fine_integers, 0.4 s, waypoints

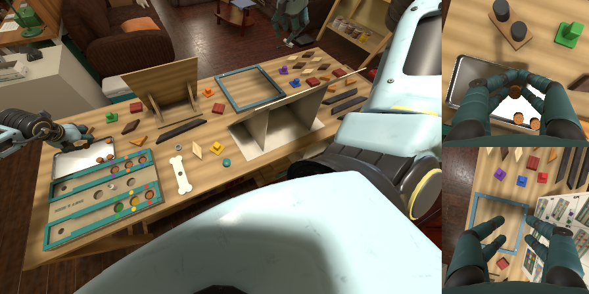R 544 -531 292, 6 -34 -94, -98 -17 0, 32, tips 19 -24 131, 19 24 131, -19 24 131, -19 -24 131. L 634 313 59, 41 8 -91, 20 -98 0, 0, tips 19 10 128, 19 -5 127, -19 -18 131, -19 17 130. Base. Camera 114 -31 558, 42 -23 -88, -47 -88 0
54430,-53065,29159,22145,-18588,3946,3236,1857,-2449,13112,1857,2407,13102,-1857,2410,13103,-1857,-2410,13104,63406,31274,5896,-30132,-2980,-6677,0,1856,1021,12823,1857,-478,12674,-1857,-1785,13071,-1857,1686,13034,0,0,0

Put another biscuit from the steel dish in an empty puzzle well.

54347,-53121,29164,22155,-18603,3951,3280,1857,-2497,13089,1857,2441,13110,-1857,2444,13110,-1857,-2444,13111,54376,28742,10369,-25921,-12838,-5716,0,1855,971,12848,1857,-403,12638,-1857,-432,12614,-1857,478,12592,-8,-8,-1
